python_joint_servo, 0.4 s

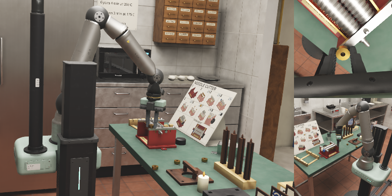R joints 71 12 -24 127 8 42 122, 18 -375 960, 1 0 -100, -68 -74 -1, 25. Torso joints 510. Camera -1562 329 1407, 90 -38 -18, -38 -92 7
arm.servo_j([1.245, 0.205, -0.425, 2.224, 0.134, 0.738, 2.121])
arm.gripper.move(0.025)
torso.move(0.510)

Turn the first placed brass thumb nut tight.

arm.servo_j([1.244, 0.205, -0.426, 2.224, 0.134, 0.738, 2.127])
arm.gripper.move(0.036)
